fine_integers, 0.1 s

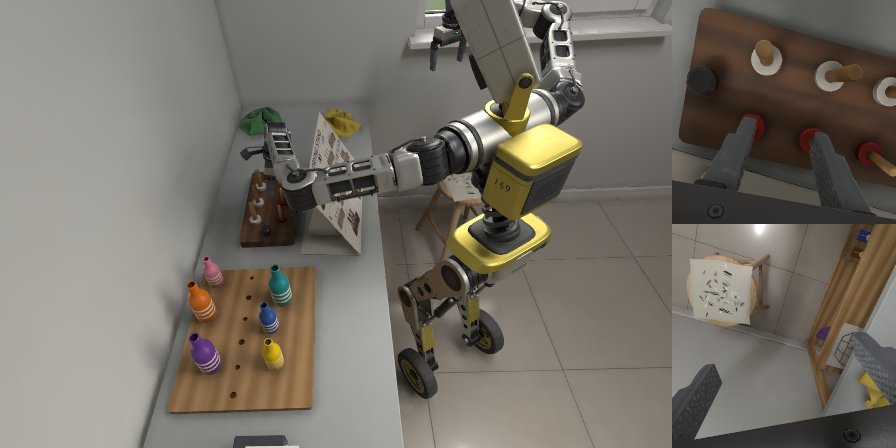R 499 -239 362, 0 0 -100, 0 100 0, 110. L 485 473 149, 11 21 -97, 88 -47 0, 46. Base. Camera -495 751 1003, 61 -32 -73, -51 -86 -5
49856,-23906,36218,4,-31414,-8,11000,48495,47253,14938,-25747,-15432,-3105,4623,0,0,0

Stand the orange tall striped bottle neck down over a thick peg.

49841,-23897,36238,3,-31419,-1,11000,45373,51434,16132,-25391,-15664,-3269,4623,0,-2,0
